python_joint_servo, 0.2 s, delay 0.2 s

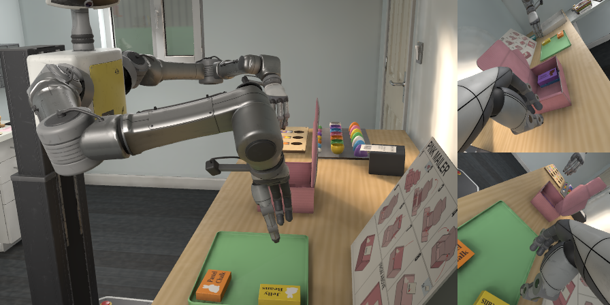R joints 52 68 -35 72 111 -87 -83, 669 -472 959, 18 -3 -98, -5 100 -4, 63, tips 12 11 134, 25 90 135, 7 90 135, -12 91 131. L joints 52 70 -42 118 97 -53 -14, 601 194 1003, 6 -16 -98, -36 92 -17, 6, tips 17 -39 134, 25 -61 135, 7 -61 136, -11 -62 131. Torso joints 693. Base. Camera 755 -1296 1347, -20 94 -28, 98 20 -3
right.servo_j([0.916, 1.187, -0.609, 1.265, 1.933, -1.515, -1.454])
right.gripper.move(0.063)
right.move_thumb(0.012, 0.011, 0.134)
right.move_index(0.025, 0.090, 0.135)
right.move_middle(0.007, 0.090, 0.135)
right.move_ring(-0.012, 0.091, 0.131)
left.servo_j([0.910, 1.214, -0.740, 2.066, 1.701, -0.933, -0.250])
left.gripper.move(0.006)
left.move_thumb(0.017, -0.039, 0.134)
left.move_index(0.025, -0.061, 0.135)
left.move_middle(0.007, -0.061, 0.136)
left.move_ring(-0.011, -0.062, 0.131)
torso.move(0.693)
base.move(0.000, 0.000, 0.000)

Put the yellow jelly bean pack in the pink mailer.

right.servo_j([0.971, 1.094, -0.619, 0.879, 1.846, -1.617, -1.743])
right.move_index(0.025, 0.091, 0.135)
right.move_middle(0.006, 0.090, 0.135)
left.servo_j([0.910, 1.215, -0.740, 2.067, 1.702, -0.933, -0.250])
left.move_thumb(0.016, -0.039, 0.135)
left.move_middle(0.007, -0.062, 0.136)
